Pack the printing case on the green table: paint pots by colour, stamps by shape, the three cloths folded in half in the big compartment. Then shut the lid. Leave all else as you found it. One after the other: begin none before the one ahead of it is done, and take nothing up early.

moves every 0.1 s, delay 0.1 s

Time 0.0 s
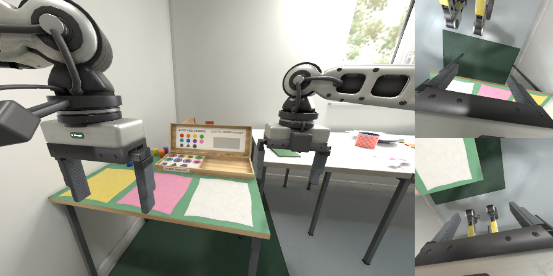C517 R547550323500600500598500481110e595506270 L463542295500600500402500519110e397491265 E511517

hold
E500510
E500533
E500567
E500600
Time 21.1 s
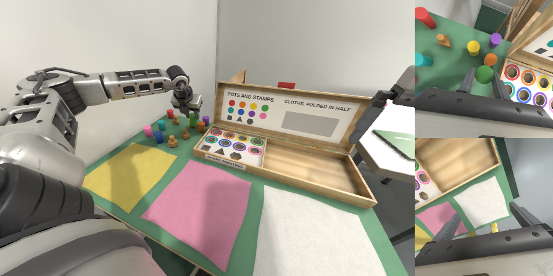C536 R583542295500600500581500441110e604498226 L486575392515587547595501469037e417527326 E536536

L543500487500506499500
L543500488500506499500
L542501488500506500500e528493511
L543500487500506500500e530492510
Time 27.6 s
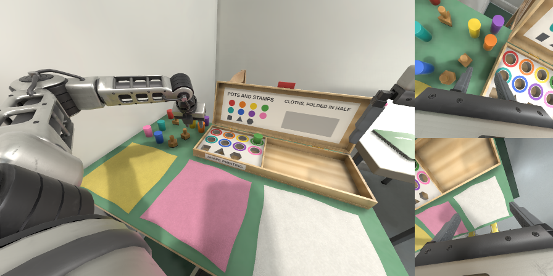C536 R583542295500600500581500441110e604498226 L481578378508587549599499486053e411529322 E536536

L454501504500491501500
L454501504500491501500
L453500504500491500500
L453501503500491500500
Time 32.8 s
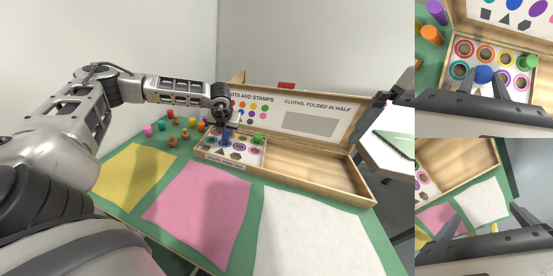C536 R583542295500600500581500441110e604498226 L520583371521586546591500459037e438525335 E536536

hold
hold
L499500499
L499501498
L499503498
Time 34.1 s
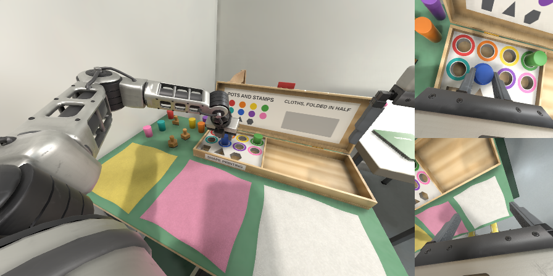C536 R583542295500600500581500441110e604498226 L519588370521586546591500459037e438527335 E536536

L500505500
L500505500
L500505500
Le502497500
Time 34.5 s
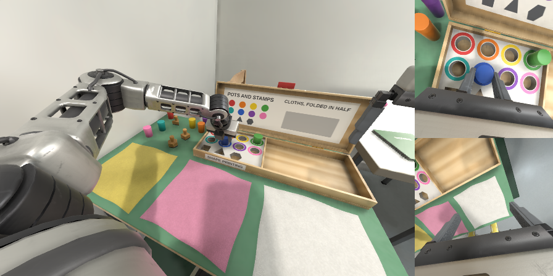C536 R583542295500600500581500441110e604498226 L519590370521586546591500459037e438528335 E536536

hold
hold
hold
L500501500499500500510
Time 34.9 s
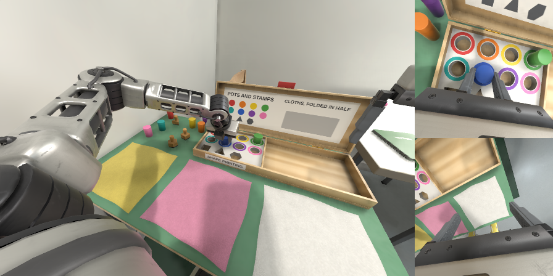C536 R583542295500600500581500441110e604498226 L519590370521586546591500459037e438527335 E536536

hold
hold
hold
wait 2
L500494500
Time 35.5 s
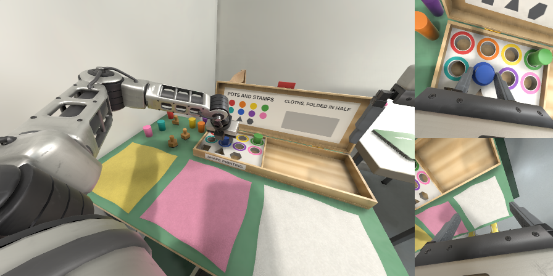C536 R583542295500600500581500441110e604498226 L519590370521587545591499459047e438527335 E536536

L500487500
L500479500
L498474500501499500500
L490475502500498500500
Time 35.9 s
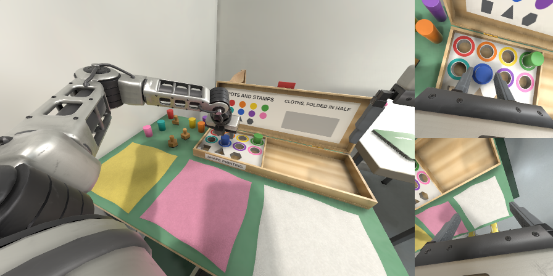C536 R583542295500600500581500441110e604498226 L519584370521587545591500460047e437525335 E536536

L481479505500496500500
L469488509500493500500
L462496511500491500503
L457501511500491500500
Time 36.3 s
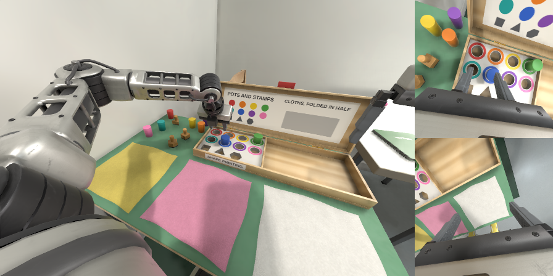C536 R583542295500600500581500441110e604498226 L507577373516587547595499468050e428524331 E536536

L457501511500491500500e472504487
L457501511500491500500
L457501512500490501500
L456501512500490501500
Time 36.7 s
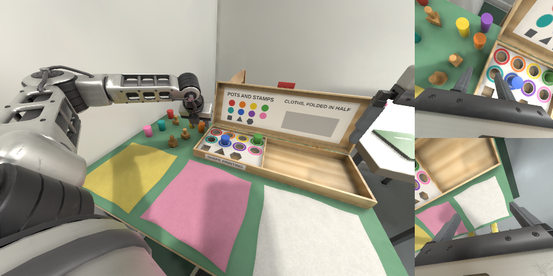C536 R583542295500600500581500441110e604498226 L489577378510587549598500482050e416527325 E536536

L457500511500491500500
L457501511500491500500
L456501511500490500500
L456501511500490500500
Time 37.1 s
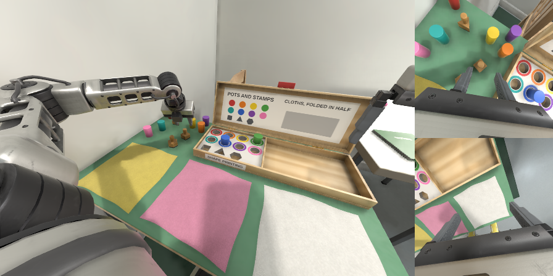C536 R583542295500600500581500441110e604498226 L470578383503587550600499495050e406531318 E536536

L457501511500491500503
L457501511500491501500
L457501511500490501500
L457501511500490500500
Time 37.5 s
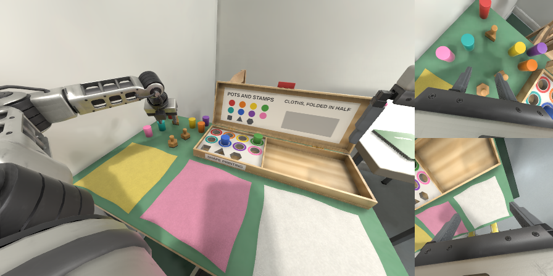C536 R583542295500600500581500441110e604498226 L452578388496587550600500510053e400534312 E536536

L457501511501491500500
L457500511501491500500
L458502510500491500500
L466509509500492500500
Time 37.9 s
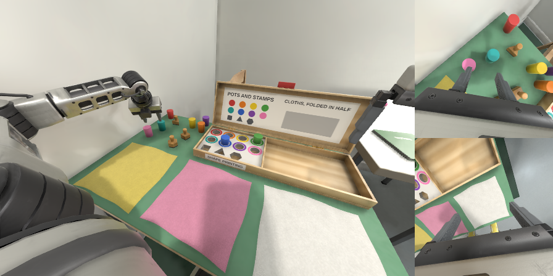C536 R583542295500600500581500441110e604498226 L435578392490586549598499521053e397536308 E536536

L475518507500494501500
L487524503
L495526501
L499523500
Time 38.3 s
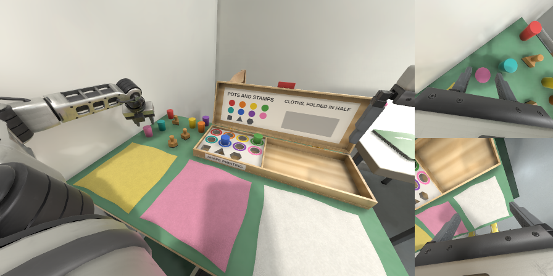C536 R583542295500600500581500441110e604498226 L426588394486586548596500528053e396536307 E536536

L501517500
L501508499
hold
L500500500
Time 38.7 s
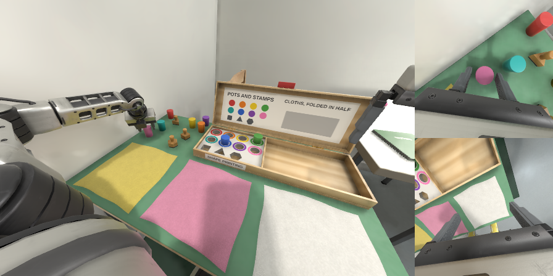C536 R583542295500600500581500441110e604498226 L426592394486586548596500528053e396536307 E536536

hold
L500500500500500500495
hold
L500500500500500500495
hold
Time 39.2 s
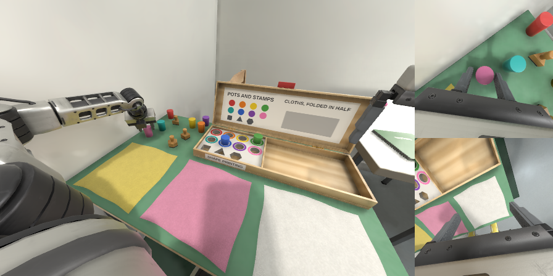C536 R583542295500600500581500441110e604498226 L426592394486586548596500528042e396536307 E536536

L500500500500500500495
hold
L500500500500500500495
hold
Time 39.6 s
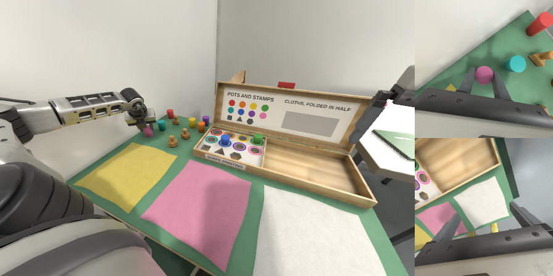C536 R583542295500600500581500441110e604498226 L426592394486586548596500528037e396536307 E536536

L500500500500500500495
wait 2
L500494500
L500487500
L500478500
L501472500
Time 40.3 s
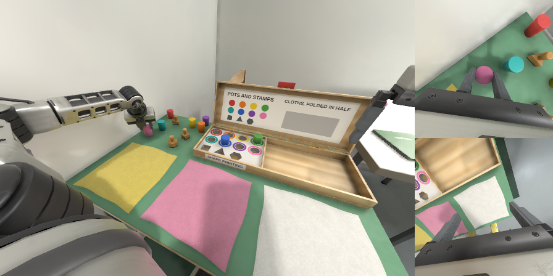C536 R583542295500600500581500441110e604498226 L426589394486586548596500528037e396536306 E536536

L503467500
L508467498500501500500
L521477494500504500500
L534490491500507500500
